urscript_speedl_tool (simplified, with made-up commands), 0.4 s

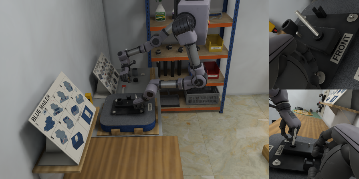R -106 948 1638, 30 84 -45, -33 -35 -88, 11, tips 15 28 108, 22 64 110, 5 43 74, -11 40 66, -27 38 59. L -33 1036 1389, 0 100 -4, 84 -2 -55, 0, tips 15 -34 108, 21 -53 110, 5 -45 63, -12 -43 56, -28 -40 51. Base. Camera 1143, -4 52 85, 100 7 0

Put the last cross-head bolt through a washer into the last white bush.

right: speedl(in_tool([0.000, 0.000, 0.000, 0.00, 0.00, 0.00]), a=5)
right: rq_move(225)
right: set_thumb([0.000, 0.000, 0.000])
right: set_index([0.000, 0.000, 0.000])
right: set_middle([0.000, 0.000, 0.000])
right: set_ring([0.000, 0.000, 0.000])
right: set_little([0.000, 0.000, 0.000])
left: speedl(in_tool([0.000, -0.003, 0.010, 0.00, 0.00, 0.00]), a=5)
left: rq_move(254)
left: set_thumb([0.000, 0.000, 0.000])
left: set_index([0.000, 0.000, 0.000])
left: set_middle([0.000, 0.000, 0.000])
left: set_ring([0.000, 0.000, 0.000])
left: set_little([0.000, 0.000, 0.000])
set_base([0.000, 0.000, 0.000])
